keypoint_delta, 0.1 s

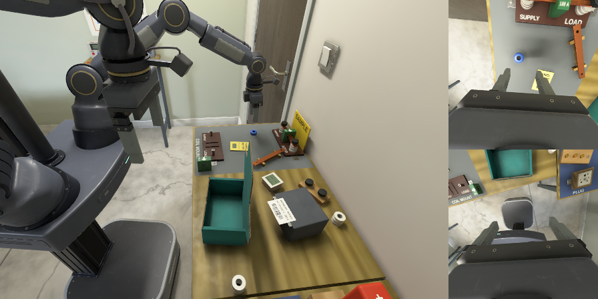R -147 246 330, 0 100 0, -6 0 -100, 110. L 136 469 793, 7 100 0, 10 -1 -99, 54. Base. Camera 579, 1 64 77, 100 -1 0

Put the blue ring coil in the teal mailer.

R500500500 L509512514503501502502500502 B500500500
